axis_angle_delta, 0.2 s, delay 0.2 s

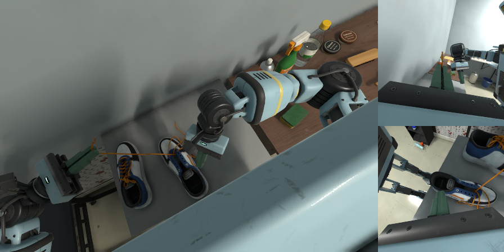R 387 -60 179, -28 48 -83, 88 47 -2, 0. L 548 144 334, 3 -100 5, -100 -3 -4, 3. Base. Camera 307 -37 744, 33 -11 -94, -59 -80 -11

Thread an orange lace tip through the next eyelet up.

right position: 0.3 0.8 -0.2; rotation: -0.22 -0.05 -0.97 17.7
left position: 0.9 1.7 2.8; rotation: 0.09 0.65 0.75 3.4; gripper: 0.6
base: 0.0 0.0 0.0
